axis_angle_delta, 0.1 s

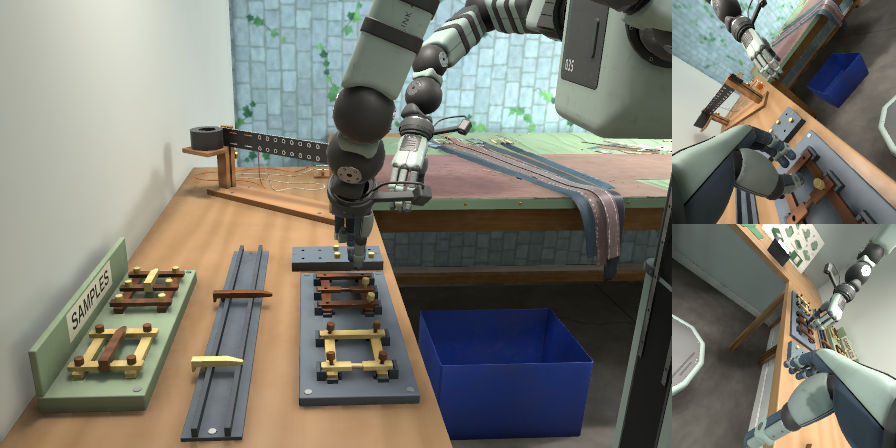R 328 -208 68, -1 0 -100, 36 93 -1, 81, tips 13 -10 103, 18 89 104, 3 90 105, -11 90 102. L 431 56 60, 0 0 -100, -8 100 0, 16, tips 13 -25 105, 20 -53 106, 6 -54 105, -8 -34 55. Base. Camera 440 859 399, 3 -94 -34, -100 -3 1

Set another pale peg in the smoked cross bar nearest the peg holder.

right position: 0.0 -0.1 0.0
left position: 1.5 -4.3 0.0; rotation: -0.65 0.07 0.76 0.7; gripper: 1.6; thumb: 0.0 -0.1 -0.1; index: 0.0 -0.1 -0.1; middle: 0.0 0.0 -0.1; ring: 0.0 0.0 0.0
base: 0.0 0.0 0.0
